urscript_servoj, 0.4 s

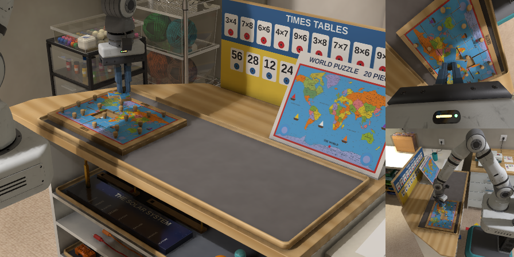R joints -11 29 121 0 31 -55, 497 82 107, -1 0 -100, -92 40 1, 10. Torso joints 506. Base. Camera -355 -1034 667, 63 64 -44, 71 -71 0
servoj([-0.1865, 0.4996, 2.1045, -0.0029, 0.5451, -0.9683])
rq_move(231)
set_torso([0.506])
set_base([0.000, 0.000, 0.0000])

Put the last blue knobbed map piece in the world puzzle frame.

servoj([-0.3044, 0.5241, 2.1294, 0.0032, 0.4942, -1.3307])
rq_move(240)
